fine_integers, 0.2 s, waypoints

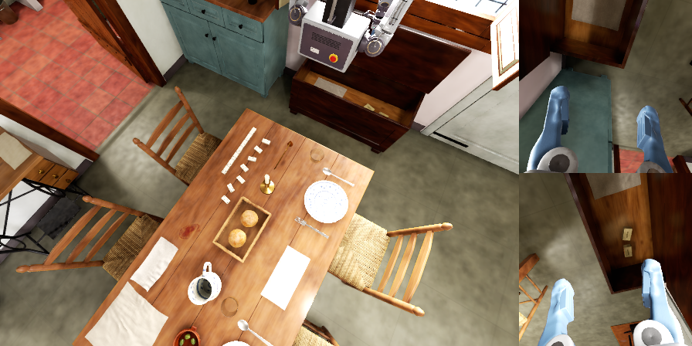R 317 -168 930, 0 -9 -100, 100 -1 0, 72. L 320 137 930, 0 9 -100, -100 1 0, 72. Base. Camera -1083 -287 1927, 26 22 -94, 54 -84 -5
31684,-16779,92966,21856,21712,-947,7200,32004,13712,92993,-21630,21862,919,7153,0,0,0

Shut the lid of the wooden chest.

31512,-16755,92927,21860,21715,-931,7200,31846,13723,92957,-21626,21864,947,7153,895,-356,222
